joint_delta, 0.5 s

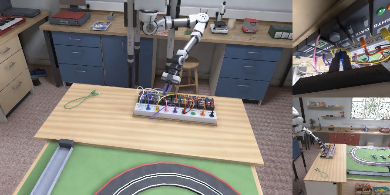R joints -108 97 119 136 124 22 157, 600 165 81, 66 -25 -71, 35 94 0, 12. Torso joints 673. Base. Camera 1780 203 890, -80 -11 -58, -15 99 2

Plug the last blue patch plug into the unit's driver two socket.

R557557523461475460474488 T499 B500500500
